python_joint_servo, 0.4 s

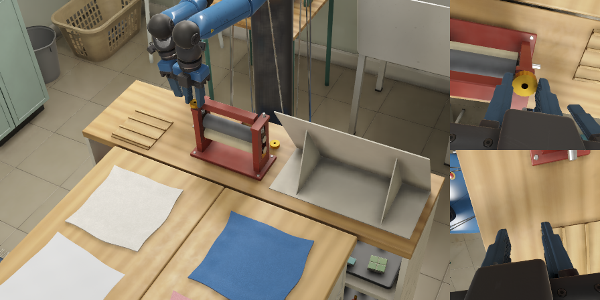R joints 10 1 109 12 -108 -74, 445 -234 141, 7 20 -98, 93 -37 -1, 41. L joints -37 53 39 0 -92 14, 588 -161 214, 0 0 -100, -38 -93 0, 31. Torso joints 844. Base. Camera 1963 204 1342, -71 -15 -69, -14 99 -7
right.servo_j([0.176, 0.016, 1.905, 0.218, -1.877, -1.299])
right.gripper.move(0.041)
left.servo_j([-0.639, 0.929, 0.687, -0.001, -1.612, 0.250])
left.gripper.move(0.031)
torso.move(0.844)
base.move(0.000, 0.000, 0.000)

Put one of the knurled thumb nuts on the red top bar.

right.servo_j([0.176, 0.017, 1.903, 0.218, -1.876, -1.299])
left.servo_j([-0.635, 0.931, 0.679, 0.007, -1.604, 0.247])
left.gripper.move(0.046)
